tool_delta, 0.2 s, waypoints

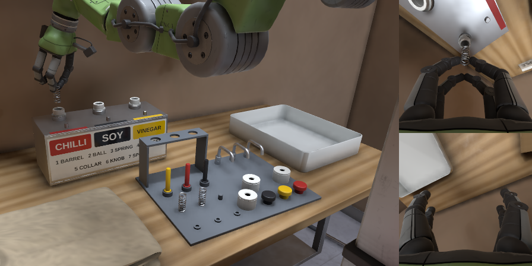R 72 245 1233, 0 100 0, -98 0 -22, 126, tips 18 -74 147, 18 74 147, -18 74 147, -18 -74 147. L -367 258 882, -33 94 5, -17 0 -99, 12, tips 18 13 146, 18 -15 146, -18 -8 144, -18 4 144. Base. Camera 501, 3 39 92, 100 -6 0

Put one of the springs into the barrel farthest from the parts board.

R501499500500500500500 L500498505500499500488t500489495i500517493m500510495r500490496 B501500500
